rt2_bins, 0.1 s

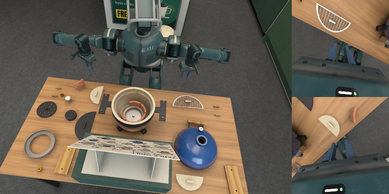R 256 -313 992, 0 0 -100, -51 -86 0, 29. L 257 303 1001, 1 0 -100, 25 -97 1, 24. Base. Camera 1034 78 1879, -56 -1 -83, -10 99 5

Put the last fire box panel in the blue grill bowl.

0 128 125 125 129 127 100 180 128 128 128 128 128 128 198 128 128 128
